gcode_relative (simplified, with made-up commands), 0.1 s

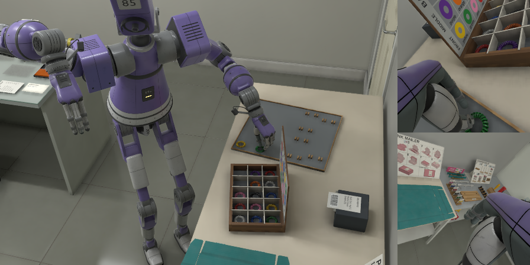R 431 -321 572, 0 0 -100, 100 0 0, 96, tips 15 -12 123, 21 106 124, 4 106 125, -13 107 122. L 288 392 41, 0 0 -100, -97 -23 0, 5, tips 15 -33 124, 15 -61 125, 6 -44 74, -10 -40 66. Base. Camera 1574 -434 1397, -71 30 -64, 43 90 -6

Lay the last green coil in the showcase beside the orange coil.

T2 G91 G1 X0.3 Y0.2 Z-5.1 A0.0 B0.0 C0.0 S4.7
